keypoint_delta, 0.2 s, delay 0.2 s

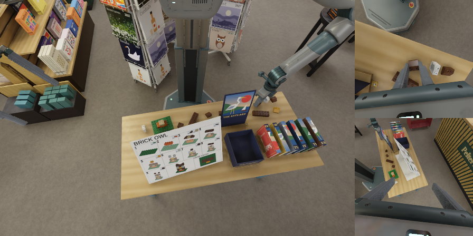R -417 355 254, 54 82 -16, -29 0 -96, 128. L 473 891 561, 0 100 0, 81 0 59, 31. Base. Camera 910, -5 88 47, 100 5 0

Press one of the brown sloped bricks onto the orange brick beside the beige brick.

R500500500500500500500500500 L430471502497499485504499513 B500500500
